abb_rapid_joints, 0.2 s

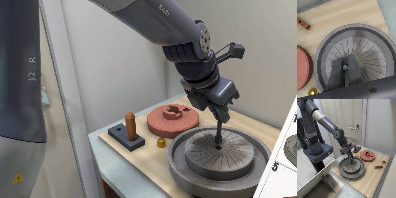R joints -12 26 101 -12 24 -158, 545 81 148, 48 1 -87, 0 -100 -1, 9. Torso joints 528. Base. Camera 101 -286 486, 50 74 -45, 81 -59 -7
MoveAbsJ [-11.7,26.4,101.1,-12.1,24.3,-158.4], vmax, fine, tool0;
g_MoveTo 9.1;
Set_torso [527.8];
Set_base [0.0,0.0,0.0];

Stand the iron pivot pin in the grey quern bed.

MoveAbsJ [-11.2,26.3,102.0,-12.0,23.5,-158.8], vmax, fine, tool0;
g_MoveTo 0.0;
